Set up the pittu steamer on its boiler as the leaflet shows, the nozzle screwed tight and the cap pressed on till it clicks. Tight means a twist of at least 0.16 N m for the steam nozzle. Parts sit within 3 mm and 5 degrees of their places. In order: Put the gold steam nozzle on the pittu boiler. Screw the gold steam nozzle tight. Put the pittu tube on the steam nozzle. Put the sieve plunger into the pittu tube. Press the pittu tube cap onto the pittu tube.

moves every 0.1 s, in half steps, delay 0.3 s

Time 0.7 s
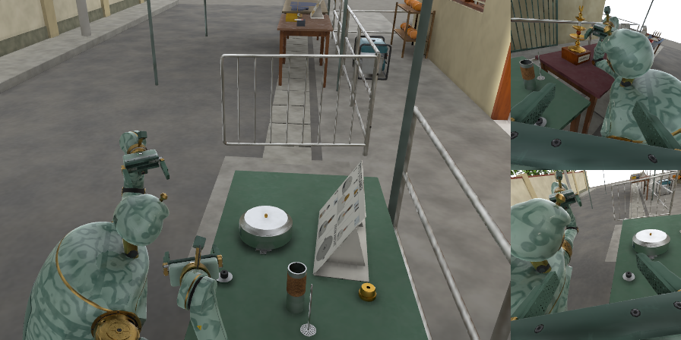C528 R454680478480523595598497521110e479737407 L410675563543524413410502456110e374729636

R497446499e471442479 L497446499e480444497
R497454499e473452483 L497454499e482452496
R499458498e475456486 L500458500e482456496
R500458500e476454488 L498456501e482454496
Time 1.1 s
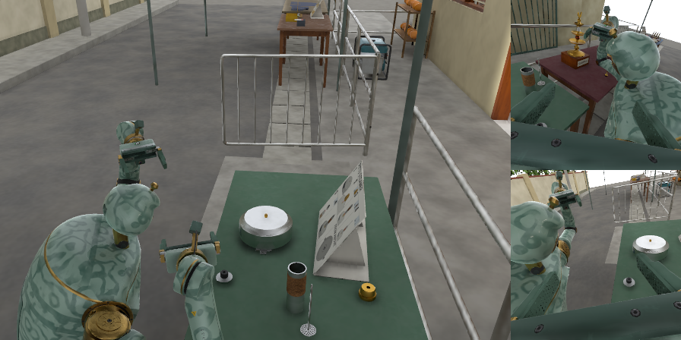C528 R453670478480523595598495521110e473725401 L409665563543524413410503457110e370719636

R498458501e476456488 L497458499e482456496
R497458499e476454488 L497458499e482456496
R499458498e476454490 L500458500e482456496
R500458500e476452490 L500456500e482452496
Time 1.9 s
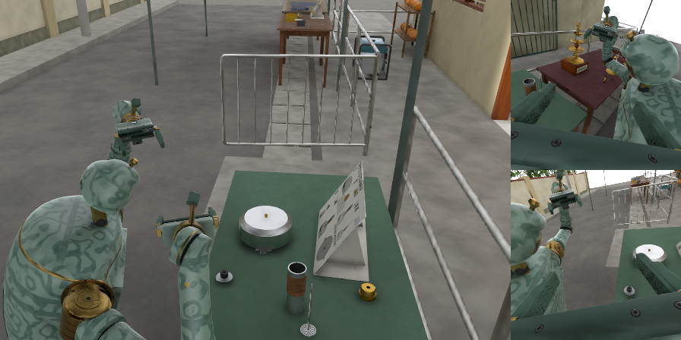C528 R453651478480523595598496521110e463706396 L409646563543524413410503456110e362699634

R500462500e480456493 L500460500e483454498
R503464501e480456493 L503462501e485454497
R503466501e479458491 L504466500e486458496
R503478501498500501500e478466489 L503476501501500502500e492470498
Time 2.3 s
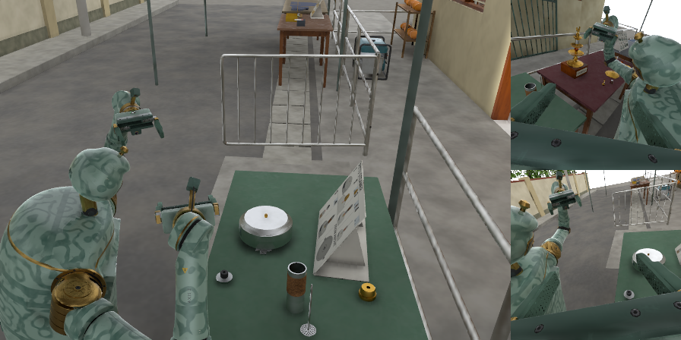C528 R453643478480523595598496521110e458696394 L409638563543524413410503456110e359689633

R503490501e485480490 L503488501
R502498499
L503500501498500501500
hold
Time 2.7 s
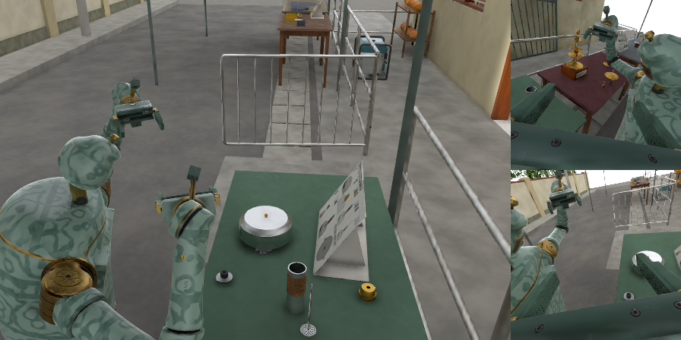C528 R454637478480523595598496521110e454687392 L410632563543524413410503456110e356681633

hold
hold
R500498500 B501501500
B503503500
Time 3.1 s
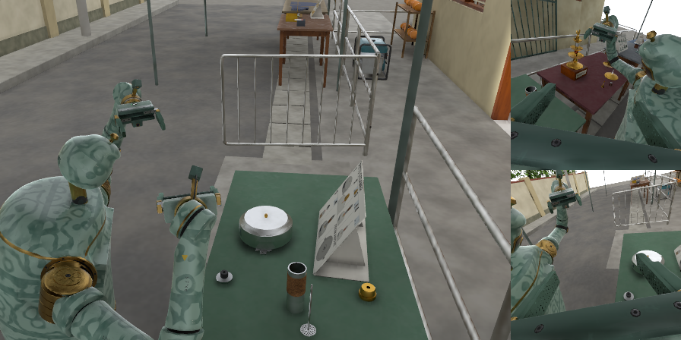C528 R454637478480523595598496521110e453687391 L411632563543524413410502457110e356681633

B506506501
B508509501
B511512501
B514515502
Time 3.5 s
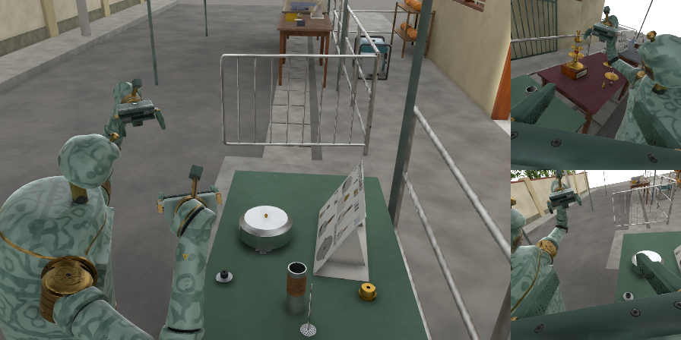C528 R455637479480523595598496521110e454687392 L411632564543524413410502456110e356681633

B517518502
B519520502
B521523502
B523524503
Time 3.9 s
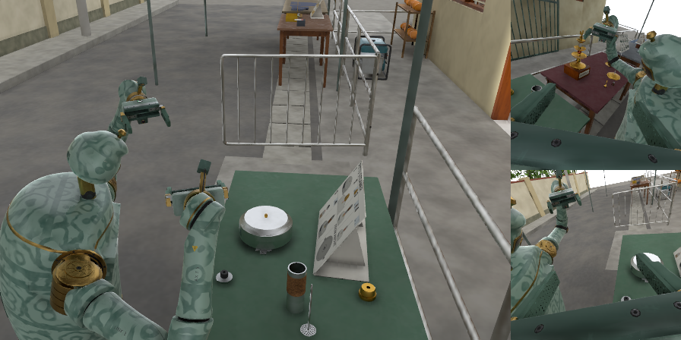C528 R459637486480523595598496522110e458687398 L415632571543524413410502456110e359681639

B525526503
B526528503
B527530503
B528531503
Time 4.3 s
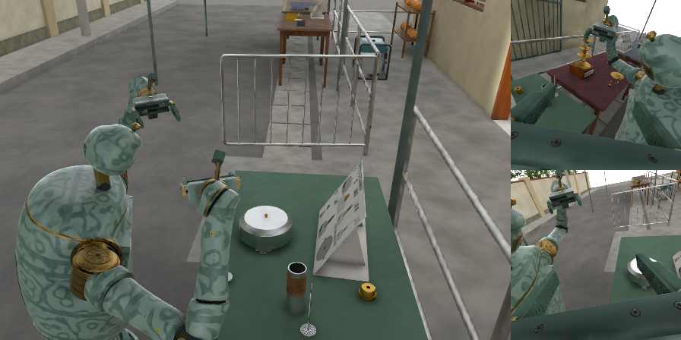C528 R466637498479523595597496522110e465687410 L421632583544524413411502455110e365681650

B529531503
B530531503
B530531503
B530532503
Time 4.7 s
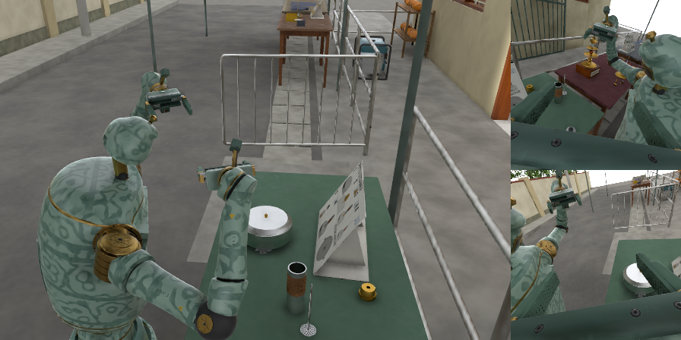C528 R475637514478523595597496523110e474687425 L429632598545524414411502455110e372681665

B529531504
B528530504
B527530503
B526528503
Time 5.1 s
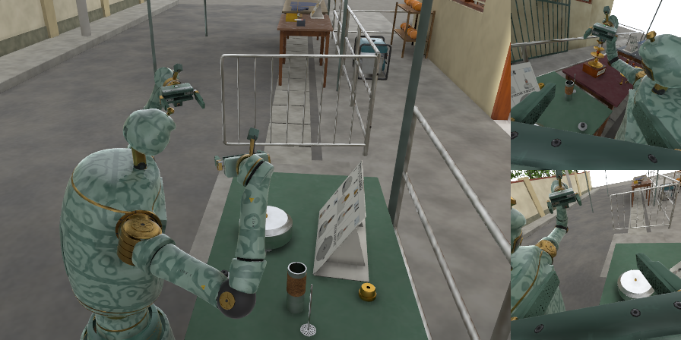C528 R484637531477523595597496524110e485687442 L438632615545524414411502454110e380681681

B525527503
B523525502
B522523502
B519520502
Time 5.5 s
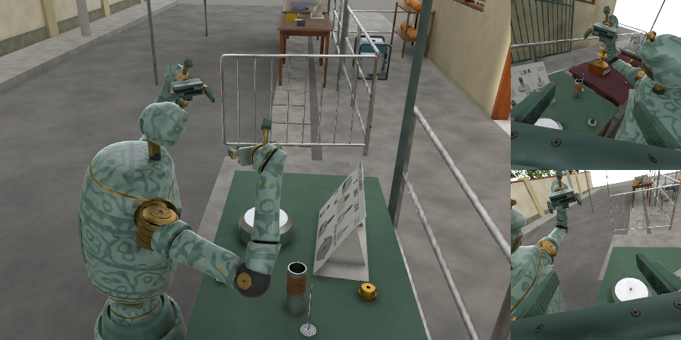C528 R492637547476523594597496525110e494687458 L445632630546524415412502453110e387681696

B516517502
B514515502
B512513501
B509510501
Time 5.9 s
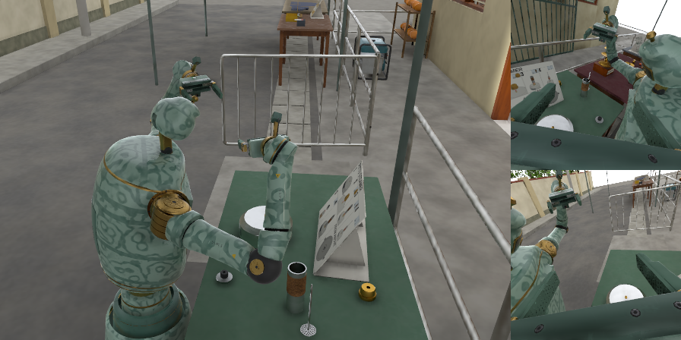C528 R499637559476523594597496526110e501687471 L451632642547524415412502452110e393681707

B506507501
hold
hold
hold
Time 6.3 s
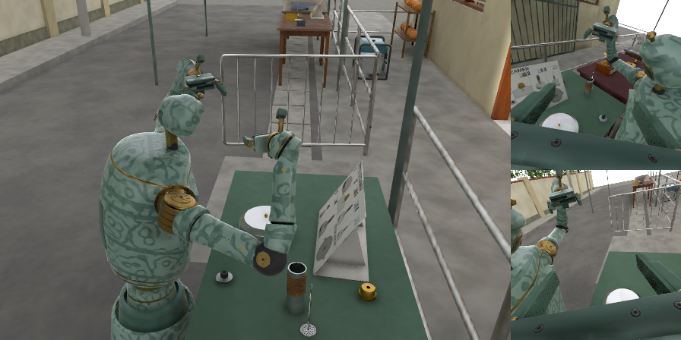C528 R502637565475523594596496526110e505687478 L454632648547524415412502452110e396681714

hold
hold
hold
hold
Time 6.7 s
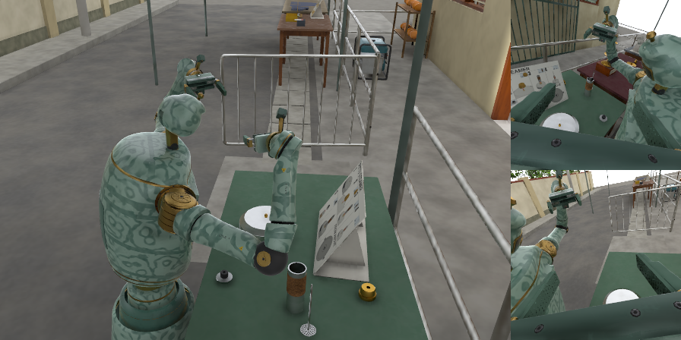C528 R502637566475523594596496526110e506686479 L454632648547524415412502452110e396681715

R515516490496502500480
R535534481489506501500
R555552471482510501500
R567566464476510502500
R572574461473512501500
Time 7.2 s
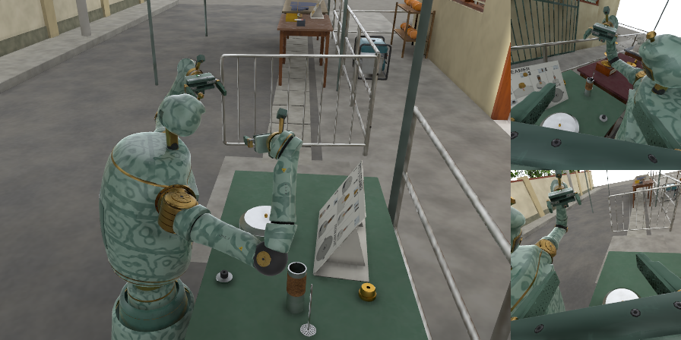C528 R503638565476524594597496526099e505687478 L454632649547524415412502452110e396681715

R574576460473512501500
R574578460473512501500
R574578460473514501500
R574578460473514501500
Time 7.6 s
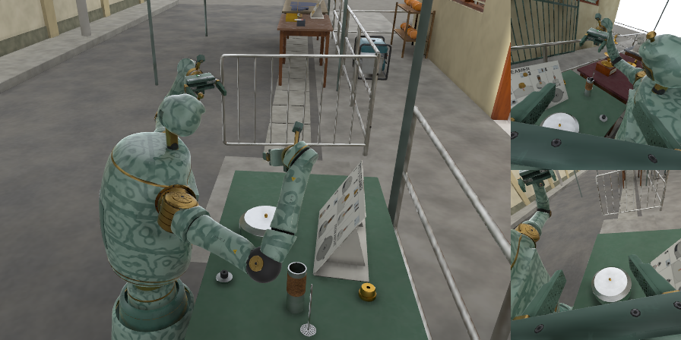C528 R517652558483538591598501519090e500687472 L454632649547524415412502452110e396681715

R572578461473514501500
R573578463473512501500
R571578464473512501500
R571582464471514502500
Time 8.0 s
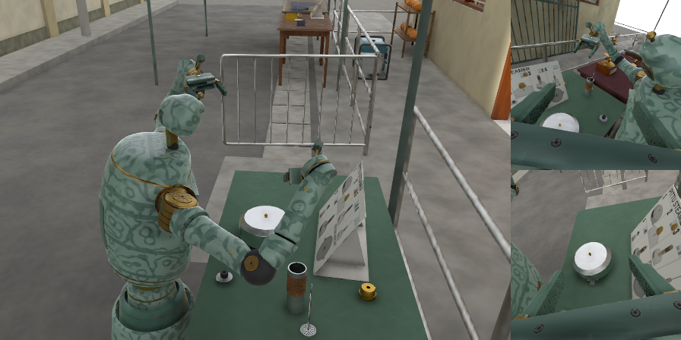C528 R533668550490555583599505509090e498686468 L454632649547524415412502452110e396681715

R571582462470514500500
R570580465472512499500
R570582465472512499500
R569584468472514499500
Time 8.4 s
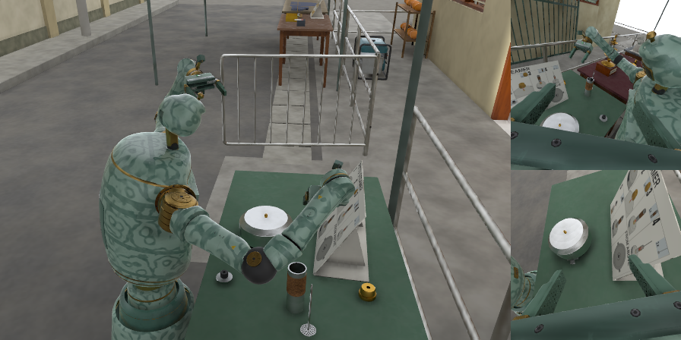C528 R549686542496569572600507499090e499685469 L454632649547524415412502452110e396681715

R567584469473514501500
R566586471473514501500
R565586472472514499500
R560588477474512498500
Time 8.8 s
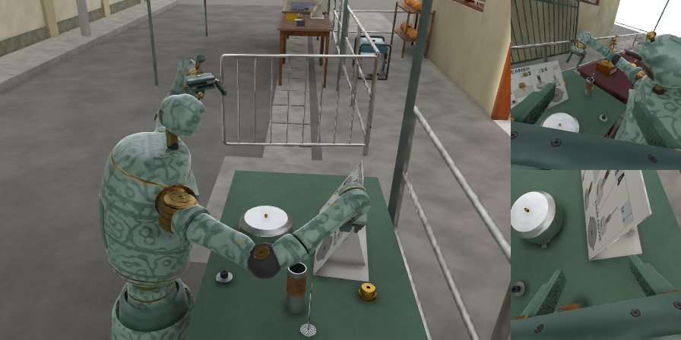C528 R563704534501582557599507488090e502685474 L454632649547524415412502452110e396681715

R557590479474512498500
R551592484474512498500
R543586491475512500500
R529568498481510499500
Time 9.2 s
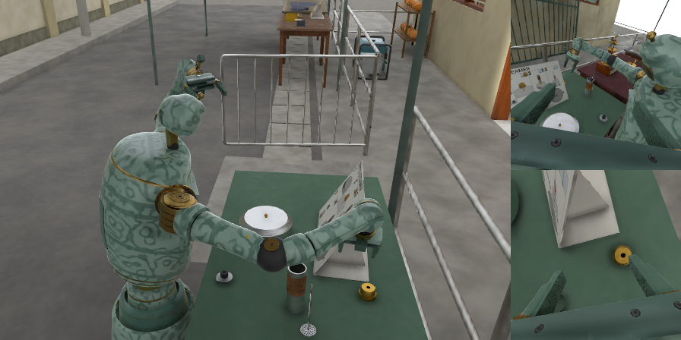C528 R577723528504591541597505478090e508686483 L454632649547524415412502452110e396681715

R515546503487508498500
R506524503
hold
R500500500499500498500
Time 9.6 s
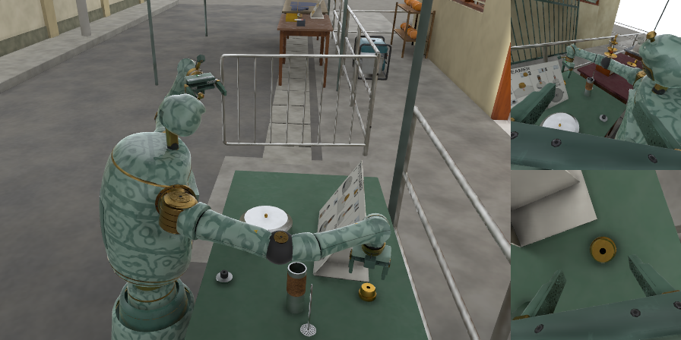C528 R586741525505597524595502470090e513690494 L454632649547524415412502452110e396680715

hold
R500498500
R501500502
R502514504500506500500
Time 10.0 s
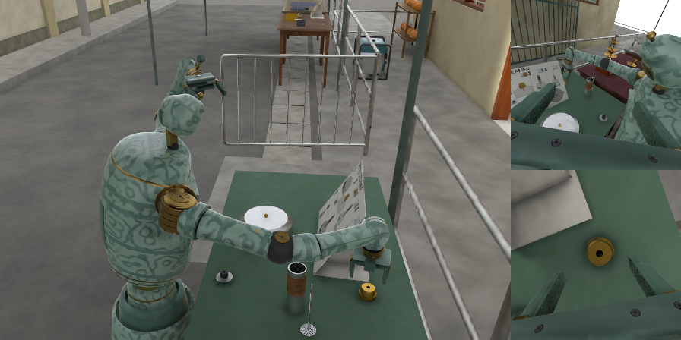C528 R586744526507597522595501468090e513691496 L454632649547524415412502452110e396681715

R506532506498512501500
R509546509500516500500
R509552509500514500490
R506552508500512500500
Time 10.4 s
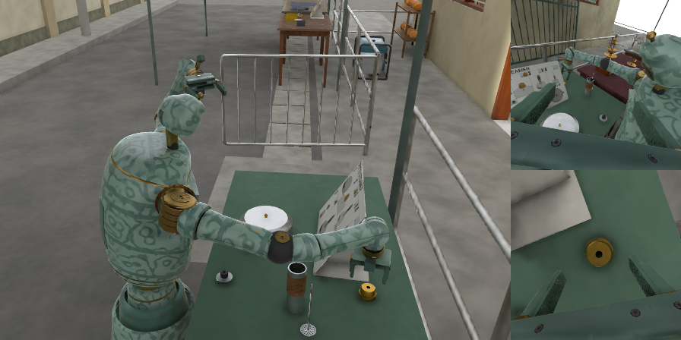C528 R587746526507597521594500467090e513691496 L454632649547524415412502452110e396681715

R506546506
R506536506499504498500
R503528505
R501518502
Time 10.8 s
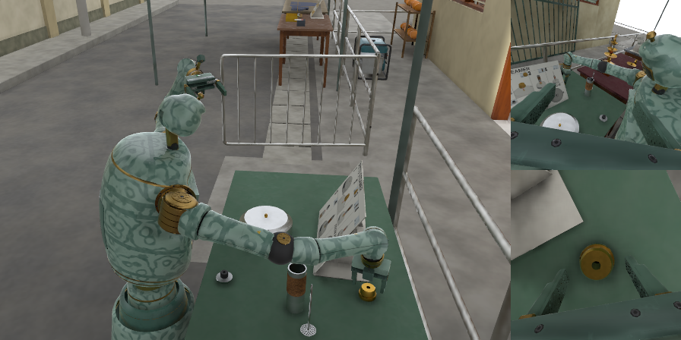C528 R589756527508598520590501457080e514696502 L454632649547524415412502452110e396681715

hold
hold
hold
hold
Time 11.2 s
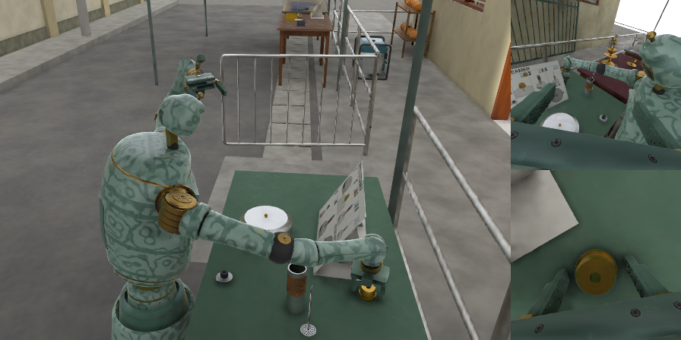C528 R589763528509598520589501455080e514699505 L454632649547524415412502452110e396681715

hold
R500496500
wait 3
R497502499500500500486
R497504499500500500460
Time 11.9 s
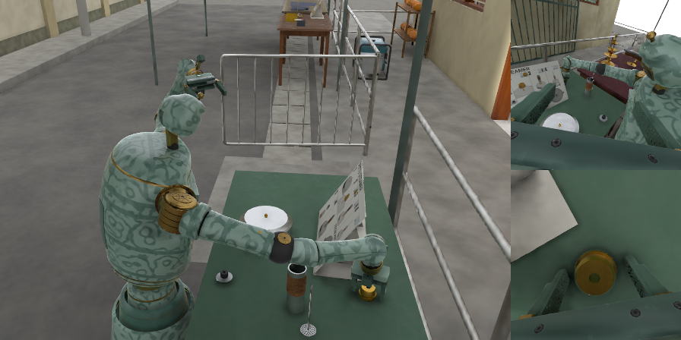C528 R590763528509598520589500455080e514699506 L454632649547524415412502452110e396681715

R500504500500500500460
R500502500500500500490
R500502500500500500490
R500498500500500500490
R497480499
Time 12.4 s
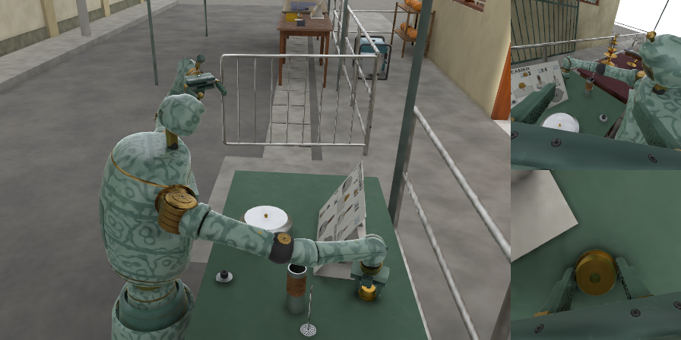C528 R589763528509598520589501455056e514699506 L454632649547524415412502452110e396681715

R491456496
R482432492
R471418488e485480438
R462412484
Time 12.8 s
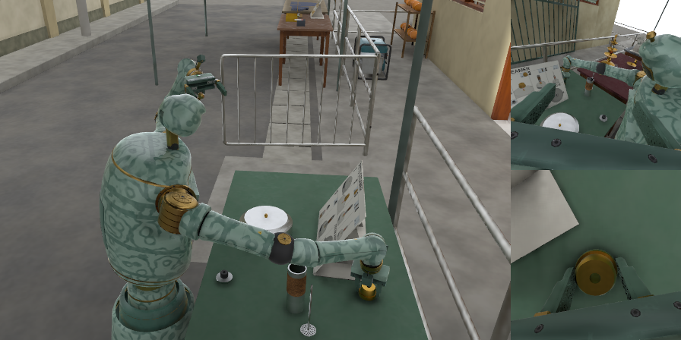C528 R589761528509598519589500455056e514698505 L454632649547524415412502452110e396681715

R455414483
R449416482
R446418479
R448424480
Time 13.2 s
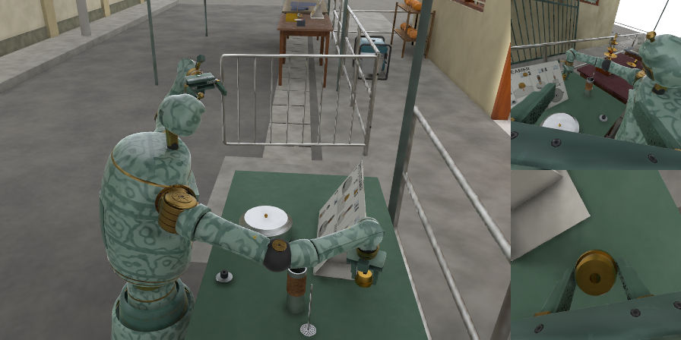C528 R583744526510598519589500455056e511694491 L454632649547524415412502452110e396681715

R451432481
R462448484501500502500
R474464489
R486480496
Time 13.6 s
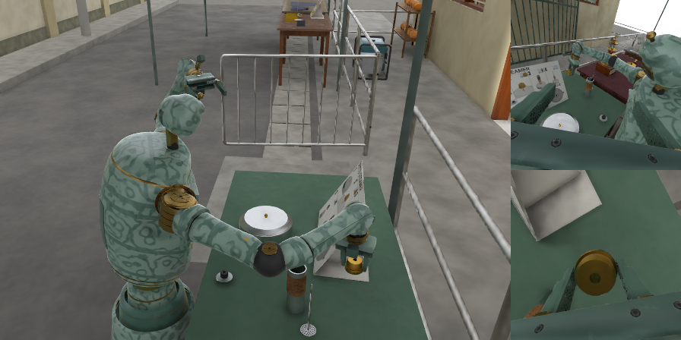C528 R572727522510598519590500455056e505687478 L454632648547524415412502452110e396681715

R495492498
hold
hold
B499502500
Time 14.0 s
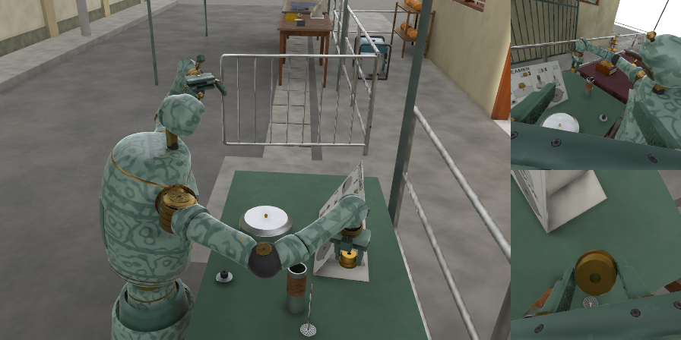C528 R568721520509598520590500455056e502684474 L454632648547524415412502452110e396681715

B497506500
B495512501
B491518501
B488524501
B486530501
